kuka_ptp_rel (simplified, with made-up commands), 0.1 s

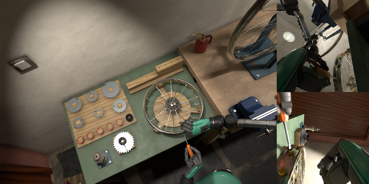R joints 51 47 -72 98 -25 9 25, 554 -23 147, 83 36 -42, -25 92 31, 0, tips 21 44 80, 18 46 124, 6 44 75, -10 40 66, -23 39 60. L joints 7 29 -50 84 10 47 -65, 433 8 53, 94 -27 19, 32 87 -37, 11, tips 15 -32 124, 24 -58 125, 6 -58 125, -10 -43 56, -22 -41 51. Torso joints 331. Base. Camera 387 207 1181, 39 -13 -91, -54 -83 -11

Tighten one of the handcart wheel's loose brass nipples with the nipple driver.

L: PTP_REL {A1 1.32, A2 -3.59, A3 -0.63, A4 -6.16, A5 2.76, A6 8.21, A7 7.30}
L: GRIP(0.0)
